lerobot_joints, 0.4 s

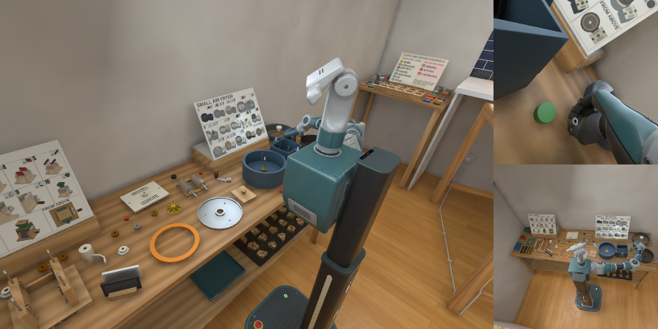R joints 53 72 -64 57 108 -42 -53, 563 -578 18, 7 -16 -98, 94 34 1, 7, tips 15 37 124, 24 59 125, 6 58 125, -10 40 65, -22 39 58. Torso joints 684. Base. Camera -238 648 815, 57 -61 -55, -70 -71 5
{"j1.pos": 53.0, "j2.pos": 71.5, "j3.pos": -64.4, "j4.pos": 56.6, "j5.pos": 108.3, "j6.pos": -41.8, "j7.pos": -52.7, "grip.pos": 7, "thumb_x.pos": 15.5, "thumb_y.pos": 37.1, "thumb_z.pos": 124.0, "index_x.pos": 23.9, "index_y.pos": 59.5, "index_z.pos": 125.2, "middle_x.pos": 6.0, "middle_y.pos": 58.5, "middle_z.pos": 124.9, "ring_x.pos": -9.8, "ring_y.pos": 40.0, "ring_z.pos": 64.6, "little_x.pos": -21.5, "little_y.pos": 39.3, "little_z.pos": 58.1, "t1.pos": 683.6, "forward.pos": 0.0, "left.pos": 0.0, "turn_left.pos": 0.0}

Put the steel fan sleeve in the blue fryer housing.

{"j1.pos": 55.6, "j2.pos": 73.5, "j3.pos": -64.0, "j4.pos": 59.4, "j5.pos": 105.7, "j6.pos": -44.5, "j7.pos": -49.4, "grip.pos": 0, "thumb_x.pos": 15.5, "thumb_y.pos": 48.4, "thumb_z.pos": 120.9, "index_x.pos": 22.8, "index_y.pos": 54.2, "index_z.pos": 123.4, "middle_x.pos": 6.1, "middle_y.pos": 51.6, "middle_z.pos": 123.0, "ring_x.pos": -9.8, "ring_y.pos": 39.9, "ring_z.pos": 60.7, "little_x.pos": -20.4, "little_y.pos": 40.3, "little_z.pos": 54.5, "t1.pos": 683.7, "forward.pos": -0.2, "left.pos": -0.1, "turn_left.pos": 0.0}
